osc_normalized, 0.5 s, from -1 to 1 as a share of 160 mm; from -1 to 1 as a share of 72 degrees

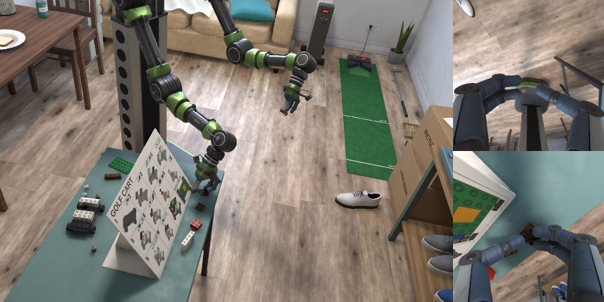R 623 -363 24, 1 0 -100, 22 98 0, 11, tips 0 -14 129, 12 14 131, -12 14 131. L 656 151 161, 0 0 -100, 5 -100 0, 20, tips 0 19 129, 12 -18 131, -12 -18 131. Base. Camera 1263 -1220 1142, -42 64 -64, 78 62 10

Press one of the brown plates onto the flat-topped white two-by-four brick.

[0.161, -0.144, 0.812, -0.083, -0.091, 0.000, 1.00, 0.000, 0.000, 0.000, 0.000, 0.000, 0.000, 0.000, 0.000, 0.000, 0.000, 0.000, 0.000, 0.000, 0.000, 0.000, 0.67, 0.000, 0.000, 0.000, 0.000, 0.000, 0.000, 0.000, 0.000, 0.000, 0.000, 0.000, 0.000]
